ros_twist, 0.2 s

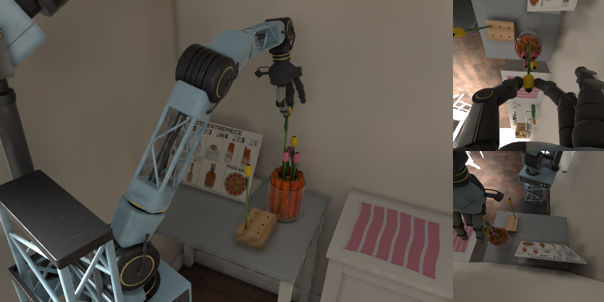R 798 33 1210, 8 -19 -98, 95 31 2, 19, tips 0 -22 176, 30 98 175, 0 20 178, -30 96 176. Base. Camera -316 -678 1806, 64 57 -51, 68 -74 2

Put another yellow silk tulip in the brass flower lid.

twist: {linear: {x: 0.004, y: -0.001, z: -0.142}, angular: {x: 0.00, y: 0.00, z: 0.00}}
gripper: {position: 0.004}
thumb: {thumb_x: 0.000, thumb_y: 0.000, thumb_z: 0.000}
index: {index_x: 0.000, index_y: 0.000, index_z: 0.000}
middle: {middle_x: 0.000, middle_y: 0.000, middle_z: 0.000}
ring: {ring_x: 0.000, ring_y: 0.000, ring_z: 0.000}
cmd_vel: {linear: {x: 0.000, y: 0.000}, angular: {z: 0.00}}
